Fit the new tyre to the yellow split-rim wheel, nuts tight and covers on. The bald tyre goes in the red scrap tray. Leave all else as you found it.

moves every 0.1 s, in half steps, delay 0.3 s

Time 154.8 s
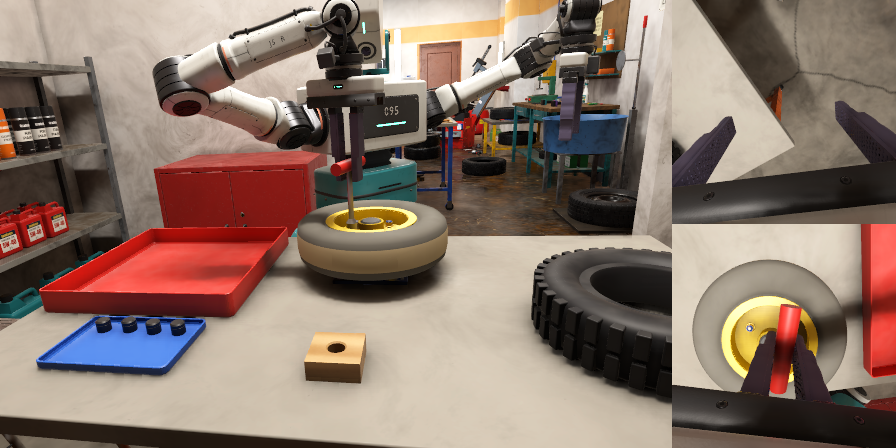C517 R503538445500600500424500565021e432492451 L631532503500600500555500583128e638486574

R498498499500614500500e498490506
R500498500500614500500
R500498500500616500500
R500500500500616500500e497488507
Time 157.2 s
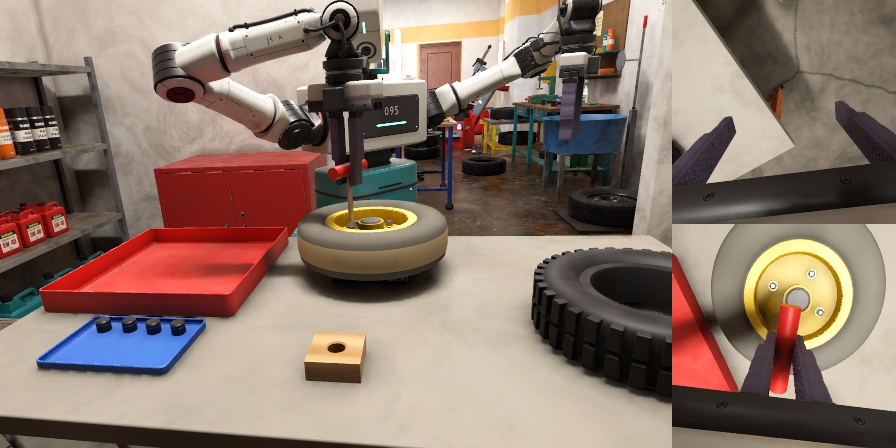C517 R503540445500600501588500453021e430488455 L631532503500600500555500583128e638486574

R500500500497382501500
R501500498497384501500e504506495
R499500497500384500500
R501500498500384500500
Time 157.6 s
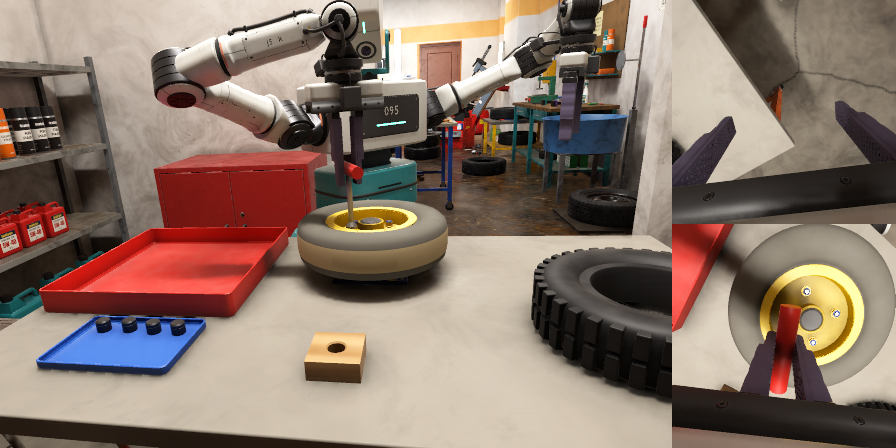C517 R503540445500600500586500550021e431491453 L631532503500600500555500583128e638486574

R501498498498384499500e501504498
R501498498498384499500
R500498500498384499500
R500498500498384499500e502508496
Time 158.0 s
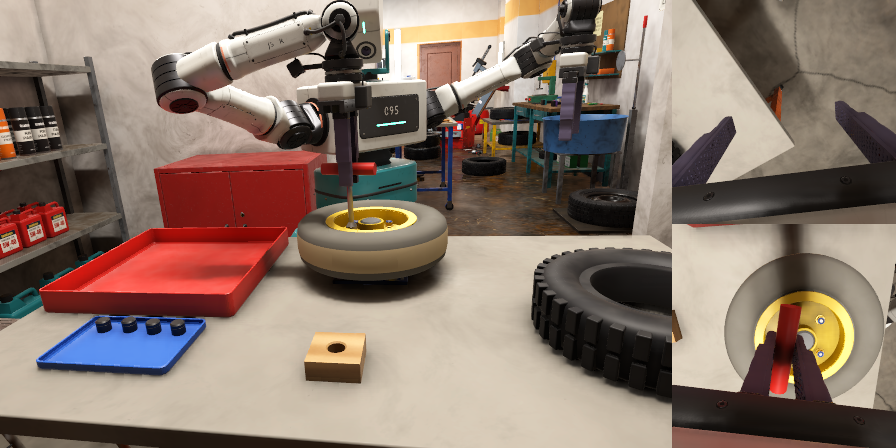C517 R503540445500600500515500599021e431492452 L631532503500600500555500583128e638486574

R503498499498384499500
R503498499498384499500
R502498501498384499500e501504498
R500498500498384499500
